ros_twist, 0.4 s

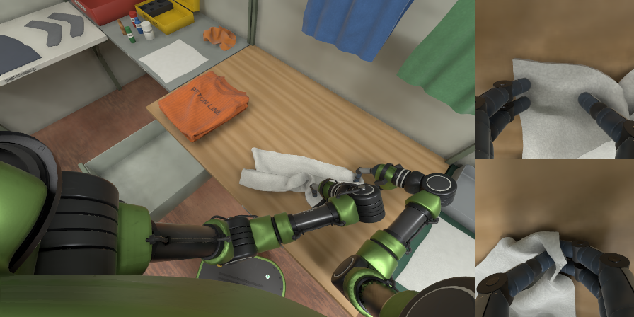R 524 -343 815, 14 33 -93, -60 -72 -34, 0, tips 0 -8 142, 12 7 143, -12 9 145. L 407 -214 821, 10 -8 -99, 64 77 0, 52, tips 0 35 145, 12 -34 147, -12 -34 147. Base. Head 15 60. Camera 96 15 1557, 48 13 -87, 26 -97 0

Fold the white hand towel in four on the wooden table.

right_twist: {linear: {x: 0.000, y: 0.000, z: 0.000}, angular: {x: 0.00, y: 0.00, z: 0.00}}
right_gripper: {position: 0.000}
right_thumb: {thumb_x: 0.000, thumb_y: 0.000, thumb_z: 0.000}
right_index: {index_x: 0.000, index_y: 0.000, index_z: 0.000}
right_middle: {middle_x: 0.000, middle_y: 0.000, middle_z: 0.000}
left_twist: {linear: {x: 0.002, y: 0.000, z: -0.005}, angular: {x: 0.00, y: 0.00, z: 0.00}}
left_gripper: {position: 0.044}
left_thumb: {thumb_x: 0.000, thumb_y: -0.017, thumb_z: -0.003}
left_index: {index_x: 0.000, index_y: 0.013, index_z: -0.003}
left_middle: {middle_x: 0.000, middle_y: 0.013, middle_z: -0.002}
cmd_vel: {linear: {x: 0.000, y: 0.000}, angular: {z: 0.000}}
head: {pan: 0.00, tilt: 0.00}
